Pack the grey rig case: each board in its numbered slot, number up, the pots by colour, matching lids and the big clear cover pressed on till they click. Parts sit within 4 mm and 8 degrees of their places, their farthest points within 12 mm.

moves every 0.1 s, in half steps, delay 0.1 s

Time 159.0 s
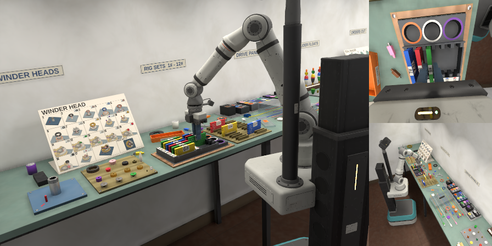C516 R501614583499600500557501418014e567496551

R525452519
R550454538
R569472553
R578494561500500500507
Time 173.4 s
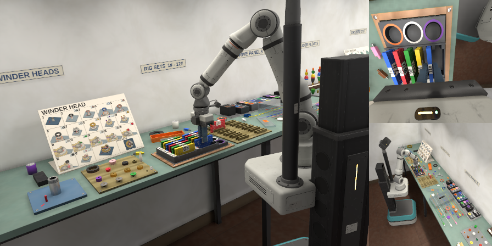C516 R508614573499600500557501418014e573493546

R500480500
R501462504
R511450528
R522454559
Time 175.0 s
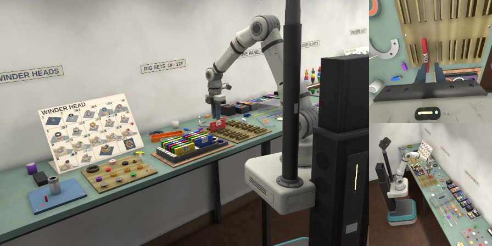C516 R530605632499600501557501418021e578497568

R505500515
hold
hold
hold
R500510500
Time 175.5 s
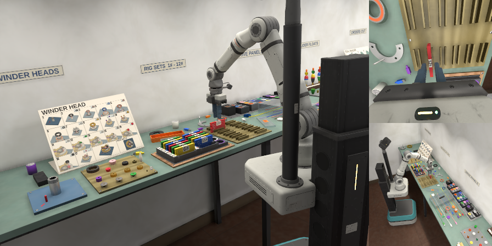C516 R531605635499600501557501418021e578498570

R500520500
R500532500
R500536500
R502530500
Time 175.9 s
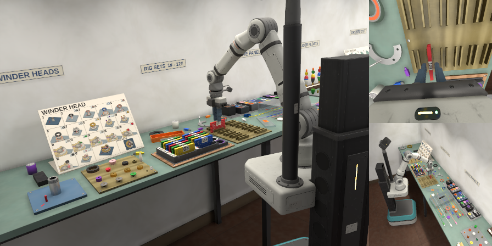C516 R531610635499600501557501418021e577499572

R500520500
R500510500
hold
hold
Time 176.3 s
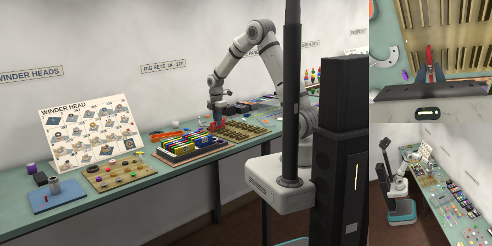C516 R531614636499600501557501418021e575500574

R500498500500500500479
hold
hold
hold
hold
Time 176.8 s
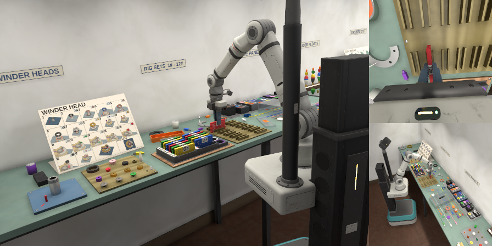C516 R531614636499600501557501418009e575500574

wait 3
R500478500
R500454498
R499424492
R496410479
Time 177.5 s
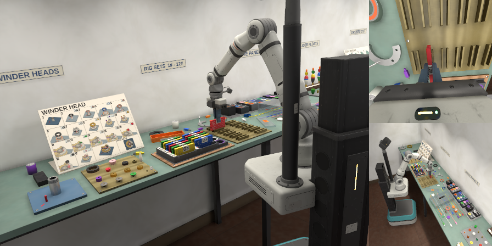C516 R531610636499600501557501418009e577499572

R484432444
R474468410
R469492395
R469498391
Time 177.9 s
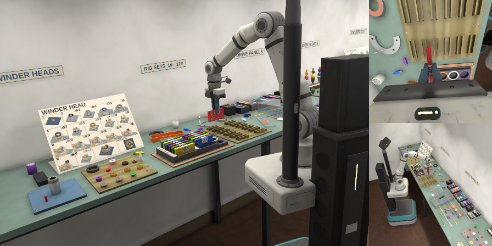C516 R528596624499600501557501418009e581493561

R469500391
R469500391
R469500391
R469500391
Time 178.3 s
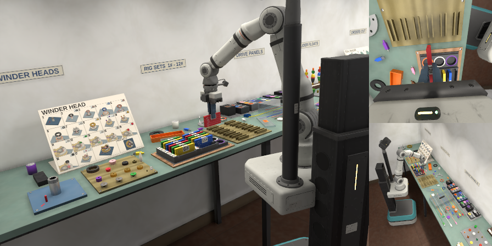C516 R521596601499600501557502418009e584490549

R467500390
R469504395
R472520409
R479538429
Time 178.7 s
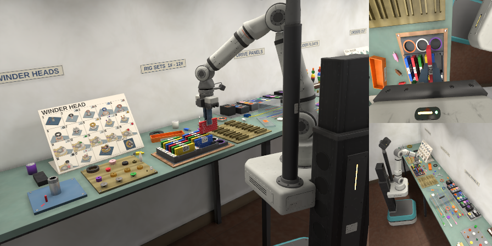C516 R514596578499600501557502418009e586489542

R487542461
R496534487
R500520498
hold
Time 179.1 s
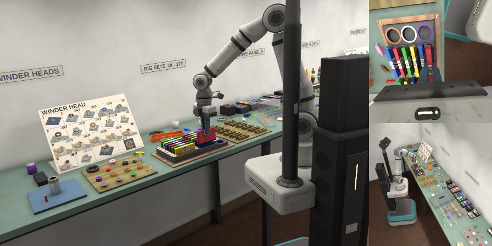C516 R511604568499600501557501418009e582490541

R500500500
hold
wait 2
R500510500
R500522500
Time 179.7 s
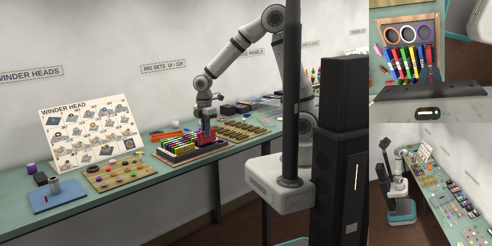C516 R511605568499600501557501418009e582490541

R498530502
R498532502
R500530500
R500524500500500500510
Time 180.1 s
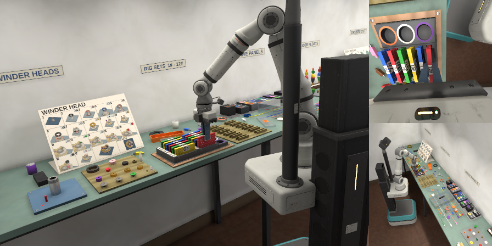C516 R511610568499600501557501418009e578491543

R500514500500500500505
hold
hold
hold
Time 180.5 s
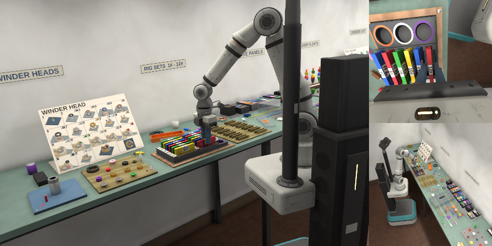C516 R511614568499600500557501418017e575492544

hold
hold
hold
hold
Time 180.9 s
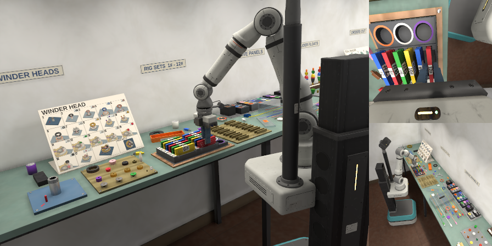C516 R511614568499600501557501418014e576492544

hold
hold
hold
hold
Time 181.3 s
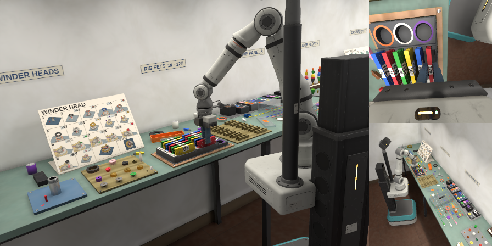C516 R511614568499600501557501418014e576492544

hold
hold
R500480500
R500458500
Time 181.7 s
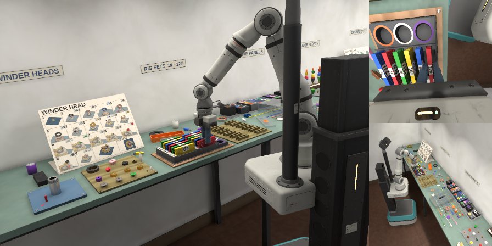C516 R511614568499600501557501418014e576492544

R499430504
R495416513500496500500
R483438546500486500500
R471474578502476498500
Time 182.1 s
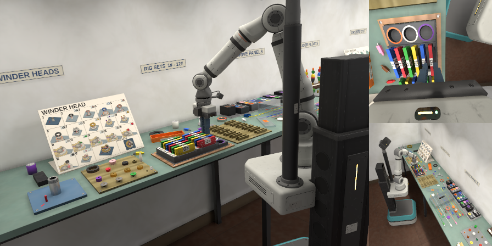C516 R511600569499600501558501418014e583489541

R463504599503472496500
R463512601503472496537
R465514601502472498500
R463516601502470498500
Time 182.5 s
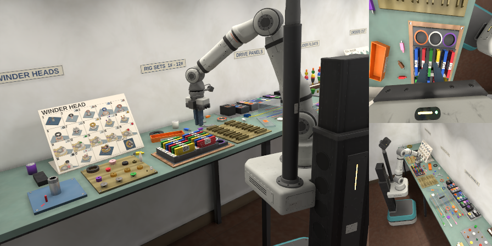C516 R504598588500600502572501431014e575493549

R463514603504470499500
R463512603504472499500
R463510603502472498500
R463508603502470498500
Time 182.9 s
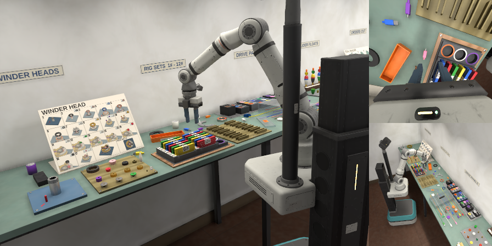C516 R496601610501600504585501448045e564500561

R463506603504470501500
R463504601504472501500
R463502601504472501500
R461502603504470499500
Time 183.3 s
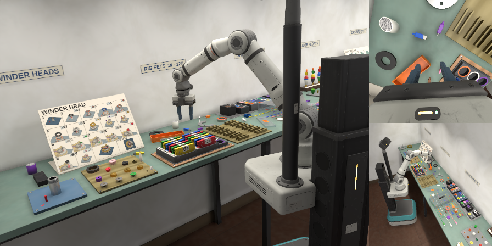C516 R488602632501600506594501467051e555510573

R463500603504470499500
R461502601504472501500
R465510591504474501500
R472520576504476501500
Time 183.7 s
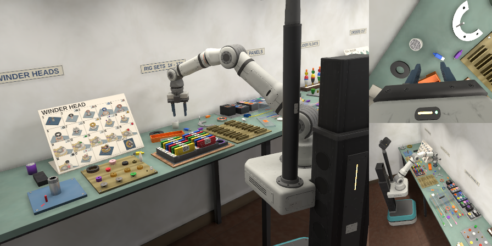C516 R480603654501600508599500489051e547526587

R483524548502486500500
R492524523
hold
R498504500502500500500
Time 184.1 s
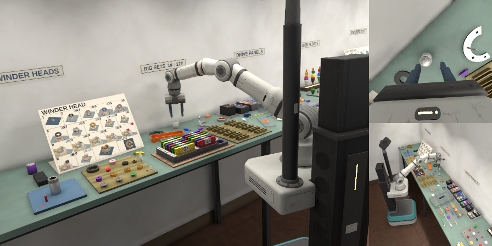C516 R476608665500600509600500500051e542539594

hold
hold
R494510501
R487520502
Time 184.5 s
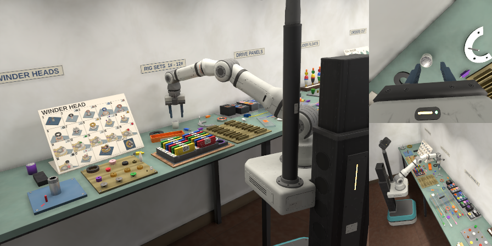C516 R476608665500600510600500500051e542539594

R485532503
R487534504
R491530502
R496522501
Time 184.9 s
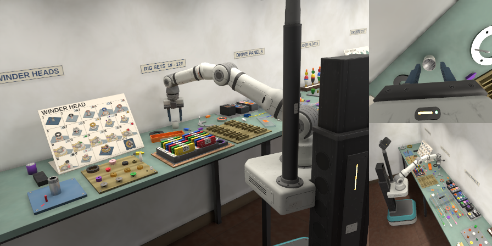C516 R473614666500600510600500500051e540544596

R500510500
hold
hold
R500498500500500500482
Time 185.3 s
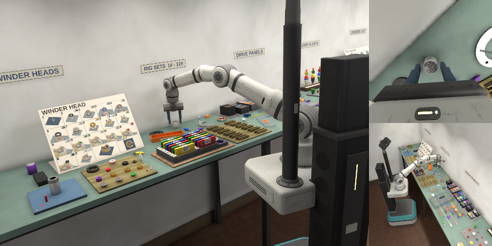C516 R472617666500600510600500500051e539545596

hold
hold
hold
hold
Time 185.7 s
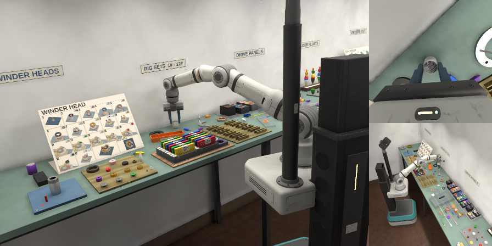C516 R472617666500600510600500500037e539545596

hold
R500500500500500500495
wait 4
R502480500
R502458498
R500426498
R503410492
